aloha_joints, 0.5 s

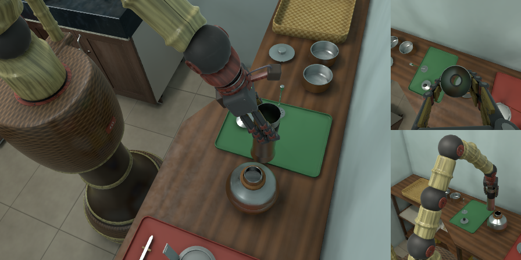R joints 6 33 -5 107 26 24 134, 728 -19 308, 40 14 -91, 32 -95 0, 59. Torso joints 350. Base. Camera 766 -427 930, -27 47 -84, 94 31 -13
[0.100, 0.571, -0.084, 1.873, 0.455, 0.416, 2.330, 0.45, 0.350, 0.000, 0.000, 0.000]

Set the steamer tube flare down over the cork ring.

[0.191, 0.556, -0.068, 1.880, 0.438, 0.406, 2.336, 0.40, 0.350, 0.000, 0.000, 0.000]
